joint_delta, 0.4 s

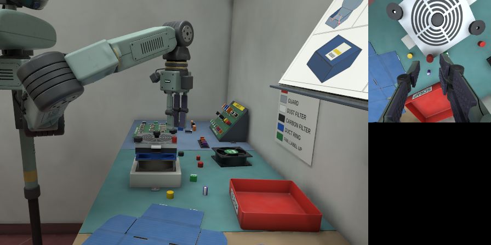R joints 70 109 -63 109 -62 107 -97, 621 -72 194, 0 0 -100, 57 82 0, 34. Torso joints 566. Base. Camera 592 -880 366, 7 98 -21, 100 -6 3

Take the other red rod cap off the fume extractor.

R507473474538472474510500 B500500500
